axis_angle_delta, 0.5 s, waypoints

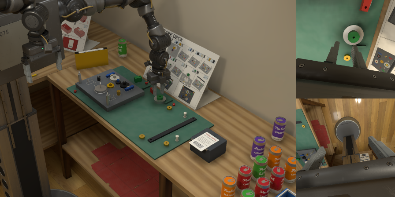R 315 -30 535, 0 0 -100, 0 -100 0, 110. L 208 649 80, 0 0 -100, 26 97 0, 32. Base. Camera 1506 -687 1335, -59 57 -57, 70 72 0

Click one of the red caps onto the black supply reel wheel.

right position: 0.0 0.0 0.0; rotation: -0.29 0.88 0.38 0.1
left position: 6.6 4.4 -3.7; rotation: 0.97 0.19 -0.13 0.3
base: 0.0 0.0 0.0
